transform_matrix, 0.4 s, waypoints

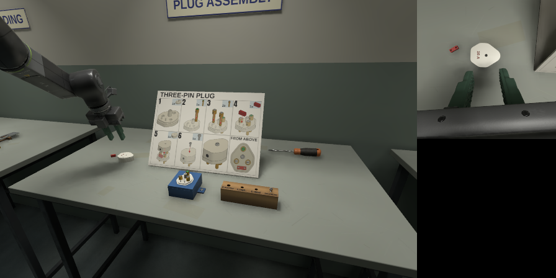R 704 223 119, 34 5 -94, 25 -97 4, 36. Base. Camera 130 -383 417, 86 34 -39, 36 -93 -3
matrix: 0.907 0.252 0.337 0.704 0.251 -0.967 0.046 0.223 0.338 0.043 -0.940 0.119; gripper: 0.036
base: 0.000 0.000 0.000

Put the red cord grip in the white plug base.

matrix: 0.784 0.540 0.306 0.723 0.507 -0.841 0.187 0.301 0.358 0.009 -0.934 0.078
